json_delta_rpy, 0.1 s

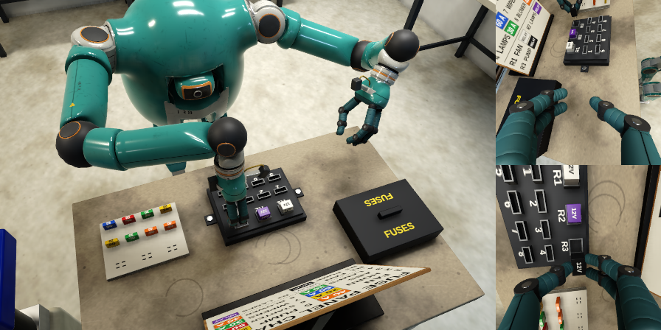R 548 -30 98, 9 0 -100, 100 -2 9, 15, tips 0 -15 144, 12 17 146, -12 17 146. L 466 303 152, 28 -56 -78, -96 -10 -27, 32, tips 0 25 145, 12 -24 147, -12 -24 147. Base. Camera 948 -156 814, -57 23 -79, 35 94 1

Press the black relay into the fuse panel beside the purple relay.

{"right": {"position": {"x": -0.2, "y": 4.3, "z": -2.7}, "grip": 0.00}, "left": {"grip": 0.26}}
